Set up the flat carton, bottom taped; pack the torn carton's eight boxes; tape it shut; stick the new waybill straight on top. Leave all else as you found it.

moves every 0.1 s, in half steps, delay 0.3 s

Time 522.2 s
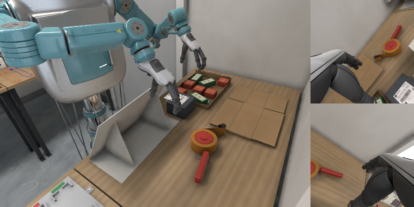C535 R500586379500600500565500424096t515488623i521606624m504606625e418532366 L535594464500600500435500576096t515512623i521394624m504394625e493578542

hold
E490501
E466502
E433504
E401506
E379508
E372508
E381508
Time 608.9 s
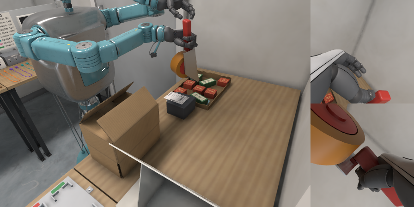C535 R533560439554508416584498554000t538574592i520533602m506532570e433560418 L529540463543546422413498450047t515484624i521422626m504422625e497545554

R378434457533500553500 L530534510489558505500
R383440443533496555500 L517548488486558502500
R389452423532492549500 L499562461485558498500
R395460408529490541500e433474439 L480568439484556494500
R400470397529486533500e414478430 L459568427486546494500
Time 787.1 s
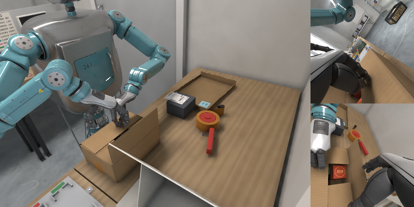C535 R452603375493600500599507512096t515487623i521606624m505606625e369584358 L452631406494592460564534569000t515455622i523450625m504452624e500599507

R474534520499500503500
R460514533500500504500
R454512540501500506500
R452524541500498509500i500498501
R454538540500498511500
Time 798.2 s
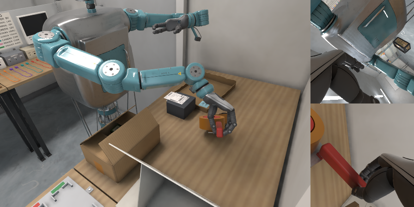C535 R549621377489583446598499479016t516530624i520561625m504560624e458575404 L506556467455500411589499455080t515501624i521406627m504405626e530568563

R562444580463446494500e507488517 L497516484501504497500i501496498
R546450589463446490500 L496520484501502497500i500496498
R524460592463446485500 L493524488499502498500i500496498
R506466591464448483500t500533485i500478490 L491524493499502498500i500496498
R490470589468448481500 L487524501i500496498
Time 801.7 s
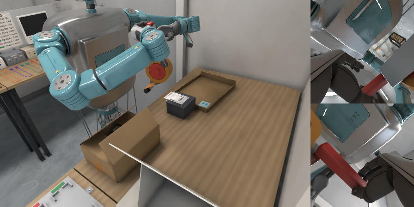C535 R491545445538490592407500538016t517530624i524560625m505561626e433570374 L498561458462500407593500462080t515501624i521406627m504405626e530571562

L468500420i501496498e513504423
L469498428i500496498e509504429
L477498447i500496498e504500444
L484498463i500496498e502500464
L492500482i500496498e500498480
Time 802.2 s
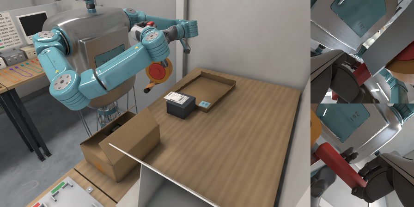C535 R491545445538490592407500538016t517530624i524560625m505561626e433570374 L491561440461499408592500461080t515501624i521406627m504405626e533573545

L498500494498500501500i500496498
Li500496498
Li500496498
Lt511501500i501492498m500507500
Lt515502500i501498500m500515500
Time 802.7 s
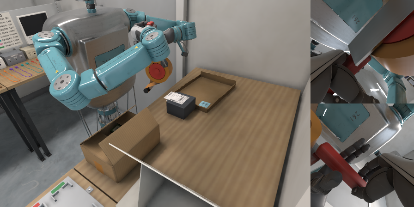C535 R491545445538490592407500538016t517530624i524560625m505561626e433570374 L488561433461498408592500461080t515501624i521406627m504405626e534573536

Lt514501499i502518502m499510502
Rt502533486i496478490 Lt513501499i503518503m500517497
Lt512500498i502518501m500516496
Lt511500499i500518499m501516496
R500498500499500498500i489479490 Lt510500498i499518498m501515494
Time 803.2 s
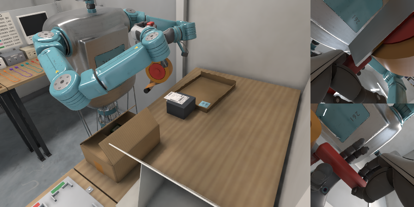C535 R491545445538490592407500538016t517530624i525560625m505561626e433570374 L488561433461498408592500461071t530503624i522415629m504417627e534573537

Lt510500498i499512498m501515493
Lt510500497m500514492
Lt510500497i501498500m500513491
Li502492502m500512491
Rt501534485i491478489 Lm500511490
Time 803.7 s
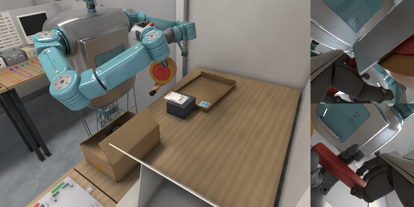C535 R491545445538490592407500538016t519529625i529559625m505561625e433570374 L488561434461498408592500461044t547503621i522444627m505443617e534573537

Li501494501m500510489
Li499492501m501508491
Ri498479491m500490496 Li499499500m501508488
Li499500500m500508488
Li500501500m500507488
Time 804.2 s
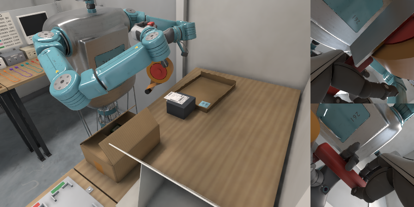C535 R491545445538490592407500538016t517529624i521559625m505560625e433570374 L488561434461498408592500461038t556503618i523439628m505462602e534573537

Lm500504489
Li499499500m500502491
Li499500500m500502490
Lm500502490
L500500500m500501491
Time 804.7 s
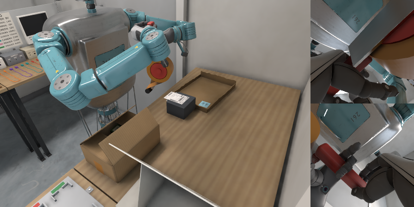C535 R491545445538490592407501538016t517529624i521560625m505560625e433570374 L488561434461498408592500461034t556503618i522437629m506471584e534573537

Lm500500493
hold
hold
hold
Li501502499
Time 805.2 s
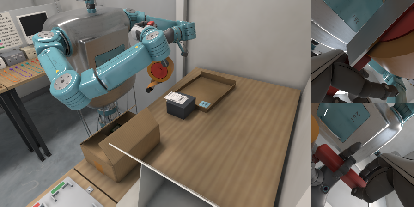C535 R491545445537490592407501538016t517529624i521560625m505560625e433570375 L488561433461498408592500461033t556503618i521438628m505471573e534573537

Li501505499
Li500508498
Li499510497
L500500500500500500500i499506498
Rt502534485i499480492 Li500504498
Li500503498
L503500501i500503498
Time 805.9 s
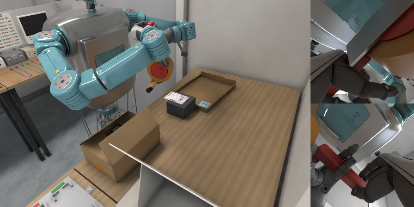C535 R491545445537490592407501538016t517529624i521560625m505560625e433570375 L488561433461498408592500461028t556503618i522448626m505472573e534573537

Li500504498
Li499505497
Li499505497
Li499500499
Li500502498
Li500504497
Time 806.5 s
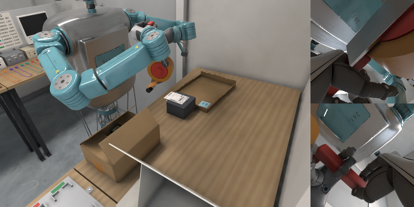C535 R491545445537490592407501538016t516529624i520560625m505560625e433570375 L488561433462498408592500462025t556503618i521454622m505472573e534573537

Li500505496
Li499504496
Li499504496
Li500504496
Li500504496
Li499503496
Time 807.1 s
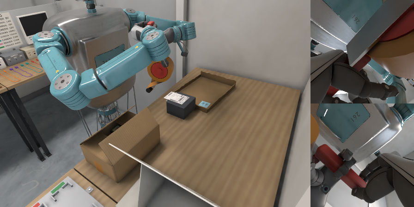C535 R491545445537490592407501538016t516529624i520560625m505560625e433570375 L488561433462498408592500462022t556503618i520461616m505472573e534573537

Li499502496
Li500501498
Rt501534485m500491496 Li500499500
Li500501499
Lt501502499i500500497m500497496
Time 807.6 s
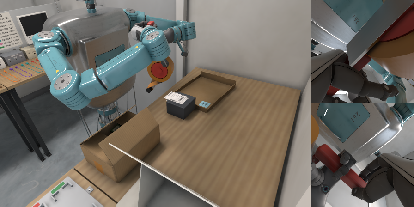C535 R491545445537490592407501538016t516529624i520560625m505560625e433570375 L488561433462498408592500462019t556503618i519466610m505472573e534573537

Lt499496501i500502496m500496498
Lt497480504i500503495
Lt495473505i499504494
Lt495468501i499505492
Lt495465495i499505492
Lt495466491i499505491
Lt495469488i499504492
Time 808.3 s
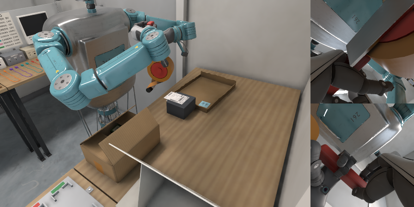C535 R491545445537490592407500538016t515529624i520560625m504561625e433570374 L488561433462498408592500462005t553488622i519468604m505468573e534573537

Lt494472485i500503492
Lt494478486i500502494
Lt494479483i501501494
Lt492478480i501501494
hold
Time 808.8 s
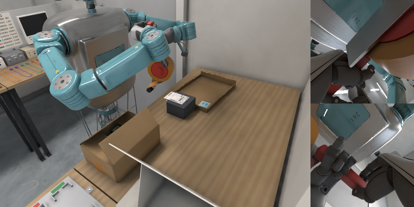C535 R491545445537490592407500538016t515529624i520560625m504561625e433570375 L488561433461499408592500461000t545439611i518471594m505469572e534573536

R498500501t500526490i500485494m500493497 Lt494486486i499500494
Rt500509497i500495498m500498499 Lt493484486i498501493
Rt500499500i500501500m500501500
Rt500499500 Li498502496
Rt500499500i500502500m500502500 Li498501497
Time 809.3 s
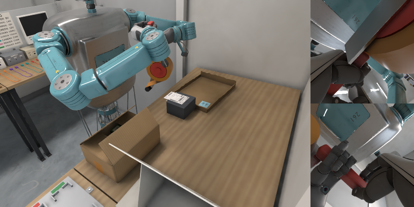C535 R491545445537490592407500538016t515529624i519560625m504560625e433570375 L488561433461498408592500461000t539429602i519469587m505468572e534573536

Rt499499500i500503500m500503500
Rt499496499i500506500m500506500
Rt499491499i501511500m500511500
Rt499491499i501511500m500511500
Rt500495500
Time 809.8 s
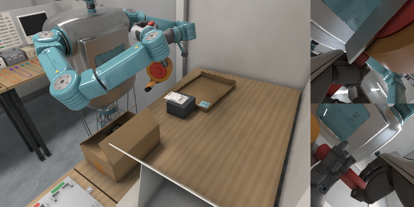C535 R491545445538490592407500538023t516525625i519563625m504563625e433570374 L488561433462498408592500462000t537429603i517468585m505468572e534573537

Rt500500501i501503500
hold
R499500498
R495502489
R491502478
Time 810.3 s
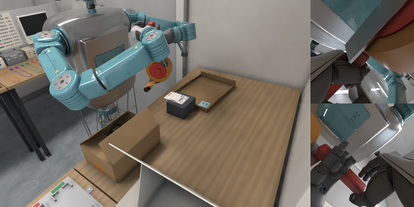C535 R491545445538490592407500538043t515517624i521575625m504575625e433570374 L488561433461497408592500461000t537429603i517468585m505468572e534574537

R485504465
R482504458
R483506460
R485504465
R491502480
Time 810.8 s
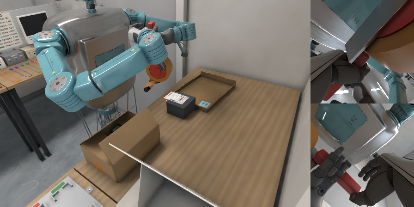C535 R489545440538490592408500538042t515519625i521575625m504575625e430570373 L488561433461497408592500461000t537429603i517468585m505468572e534574537

hold
hold
hold
hold
hold
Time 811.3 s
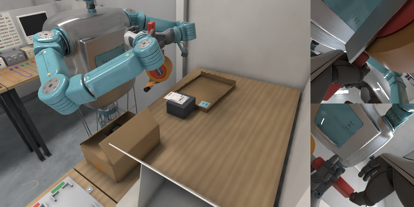C535 R486546434538490592408500538042t515519625i521575625m504575625e426570371 L488561433461497408592500461000t537429603i517468585m505468572e534574537

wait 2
R498500501 B499498499
B496491496
B492482492
B487473488
B483465483
B480457480
B477451477
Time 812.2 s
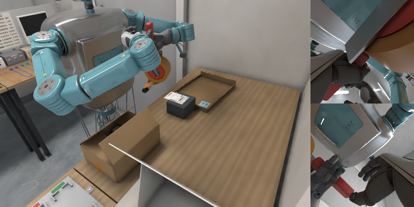C535 R482546431539490592408500539042t515519625i521575625m504575625e421570369 L485561431460497408592500460000t537429603i517468585m505468572e531574533

B474446475
B472443473
B470441472
B470440472
B471440472
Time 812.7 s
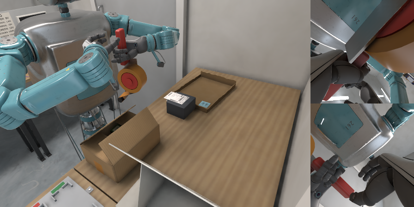C535 R454546413546490588411500546042t515519625i521575625m504575625e388570355 L456561412453497412588500453000t537429603i517468585m505468572e510574511

B472442472
B473445474
B475450476
B478456479
B482463482
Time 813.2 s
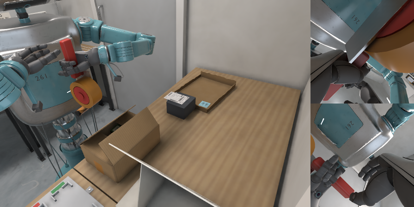C535 R412546392555490583417500555042t515519625i521575625m504575625e341570342 L414561391444497417583500444000t537429603i517468585m505468572e479574483

B486470486
B491479490
B495488495
hold
hold
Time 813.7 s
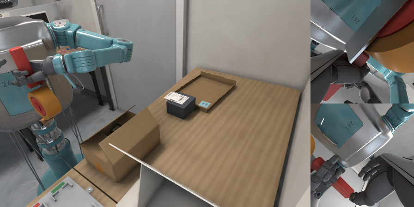C535 R381546380561490578421500562042t515519625i521575625m504575625e307570336 L384561379438497422578500438000t537429603i517468585m505468572e456574466

hold
hold
L497498500
hold
hold
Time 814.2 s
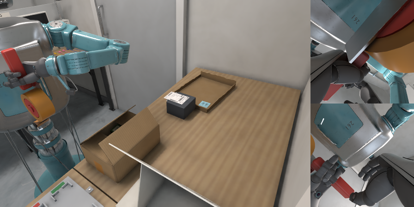C535 R379546379562490578422500562042t515519625i521575625m504575625e303571335 L381561378437497422578500437000t537429603i517468585m505468572e453574465

R516492500509504505500t500499500i500501500m500501500 L520500509494492508500
R534482501520510512500t500493500i500507500m500506500 L542500520487484519500
R554476503529514520500t500488500i500512500m500512500 L571502533480476526500
R562472501537516524500t500484500i500516500m500516500 L587500540474470534500
R566472495544518529500t500484500i500516500m500516500 L602498546469462541500
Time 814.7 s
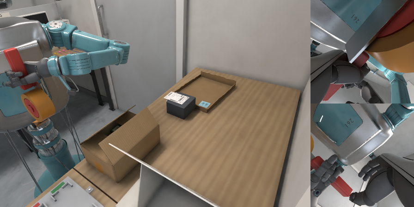C535 R380545379564488576423495564043t515518625i521576625m504576625e304571335 L383561379441492420580502440000t537429603i517468585m505468572e453575466

R566474493549520535500 L610492550467458545500
R570480487552520538500 L609488551471452547500
R573484482553518539500i500501500 L603484547477446545500
R573494479551516541500 L603480547481444544500
R572502477553514542500 L607474549484442544500
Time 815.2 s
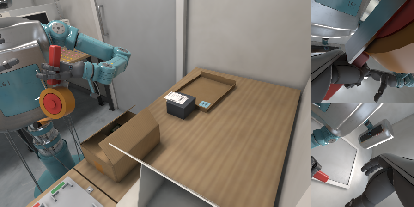C535 R396538378577481561437458566083t515498625i521596626m504596625e309575338 L407559389472459413591517462000t537429603i517468585m505468572e448592491

R571512476553512542500 L611468551491440543500
R569520477551510544500 L614462554501438543500
R566532477551508544500 L615460556507440541500
R563538479551506544500 L615460556512442540500
R560548482549506545500 L615458556523446538500
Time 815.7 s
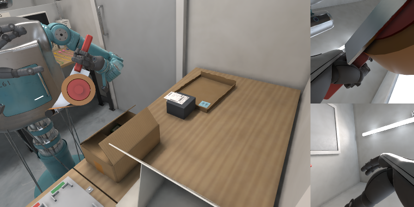C535 R418538371590491542474411536085t515497625i521597626m504597625e314582342 L441552403540449424585552509000t537429603i517468585m505467572e433605511

R557554487548504546500 L614460557535450536500e497524448
R553562493548504546500 L611464560543456534500e544480469
R548568499549502548500 L608470556551464531500e580430510
R543574506548502549500 L601482554559476522500e586380564
R539578512546500547500 L588498547566490511500e566354593
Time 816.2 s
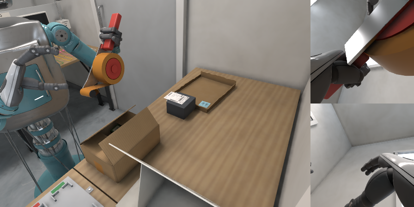C535 R434551366592511538515401493085t515497625i521597626m504597625e318587346 L473543419583483447549565558000t537429603i517468585m505467572e422615508

R531582519546500547500 L564526531565508494500e532370590
R527584524545500549500 L540552511559524480500e507408566
R520584530543498550500 L521578494548532471500e495462535
R513584535542496548500 L507592484538536461500e490502510
R507586543542496548500 L497614474531536456500
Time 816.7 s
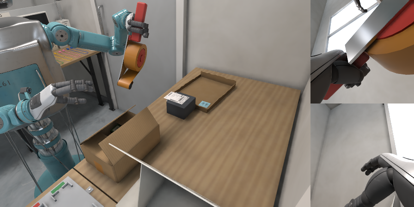C535 R444572370582531548554429454085t515497625i521597626m504597625e322592351 L495546430589514456540525588000t537429603i517468585m505467572e438586524

R504586549539496548500 L490624469526536453500
R504582546530498540500 L486618470516526469500
R509574539519498526500 L485602476507510487500
R512560531510498512500 L486580483e477538491
R512544521 L490558490503500500500e483524495
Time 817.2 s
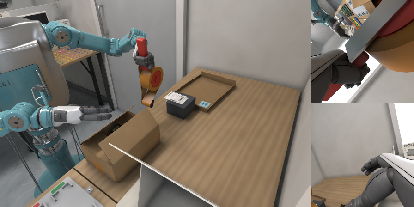C535 R446595381564542565576480438085t515497625i521597626m504597625e326595356 L495574423574499433565479573000t537429603i517468585m505468572e435589526

R507524512 L495532497e492510499
L499512498e498500501
Le503494503
hold
hold
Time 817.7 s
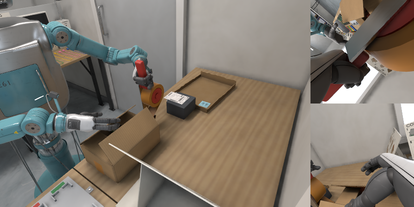C535 R449608387559543568578490438085t515497625i521597626m504597625e329599361 L493590420573498432566477571000t537429603i517468585m505468571e429600522

L498498501503500500500
hold
R502498499
hold
R500500500
L500498500
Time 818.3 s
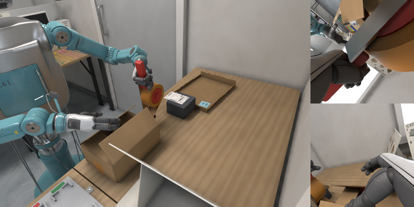C535 R449607387559543568578490438085t515497625i521597626m504597625e329599361 L492590420573498432566476571000t537429603i517468585m505468571e429600523

hold
R500508500t500503500i500496500m500495500 L499498498503500500500
R499528498500500497500t500509500i500490500m500489500 L495500494
R497550500503500495500t500510500i500489500 L490500488504500499500
R497570500505498493500t500508499i500496500m500495500 L487500485
R498578501506498492500t500502499i500497500m500498500 L487500485504500499500
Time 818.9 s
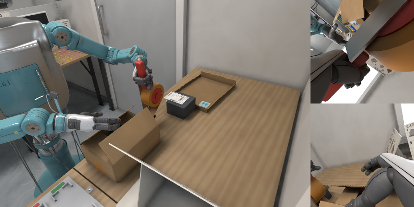C535 R449608387560543568578490438084t515497625i521596626m504596625e330599361 L492590420573498432566476571000t537429603i517468585m505468571e430600523

R500578500504500492500t500498500i500501500m500499500 L489500486
R499570498503500495500t499503500i500496500m500497500 L491500489504500499500
R499558496502500496500t499512500i500492500m500495500 L492500491
R498542494t498520498i500486499m499491499 L491500489501502502500
R497526497t497517498i500490499m498494499 L488500482492502506500
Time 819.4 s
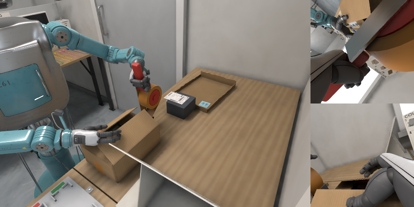C535 R449624388562536570578487438065t517507624i521586626m505587625e330598362 L489591416573499432566474571000t537429603i517468585m505468571e431598522

Rt496507500i500498500m498497500 L488500482486502511500
Rt495497500i500505500m498499500 L491498489482502512500
Rt495493501i500507501m498500500 L496498495483500511500
Rt495491500i500506500 L499498498489500509500
Rt495491501i500504500m498501500
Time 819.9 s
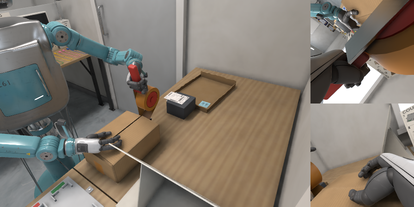C535 R449631387563533571577485438042t520522624i521574625m506583625e335593361 L487591413572498431567479571000t537429603i517468585m505467572e430601520

Rt496491500i500503500 Lt501484485i499501496
Rm498502500 Li498501496
Rt496493500 Li498501495
R497512497t496494500i500501500 L499498496494498508500
L499498496486500511500i498501496
